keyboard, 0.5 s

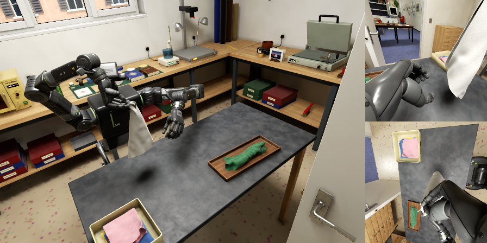R -258 404 786, 91 37 -16, -40 89 -21, 0, tips 11 46 121, 19 52 125, 3 56 127, -13 47 122, -27 49 110. L -133 637 888, -58 70 -43, -44 17 88, 38, tips 15 -20 124, 21 -73 125, 4 -73 125, -12 -74 122, -28 -75 109. Base. Camera 823, -4 54 84, 100 8 0

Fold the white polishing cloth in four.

-
